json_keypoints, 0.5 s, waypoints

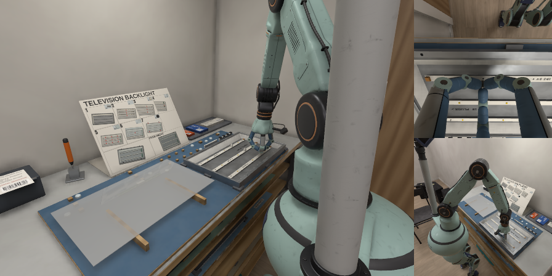R 262 -312 40, 0 0 -100, 50 87 0, 6, tips 0 -12 133, 10 5 133, -9 5 133. Base. Camera -83 498 440, 58 -73 -37, -78 -62 1
{"arm": {"points": [262.0, -311.8, 160.3, 255.8, -323.3, 40.3, 268.8, -300.8, 40.3], "thumb": [0.0, -11.5, 132.9], "index": [9.8, 4.8, 133.2], "middle": [-9.1, 5.3, 133.0]}, "base": [0.0, 0.0, 0.000]}

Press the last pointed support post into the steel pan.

{"arm": {"points": [263.0, -311.1, 146.0, 258.3, -320.0, 26.0, 268.3, -302.7, 26.0], "thumb": [0.0, -3.3, 127.5], "index": [-2.3, -1.8, 124.0], "middle": [1.6, -1.5, 124.7]}, "base": [0.0, -0.2, 0.000]}
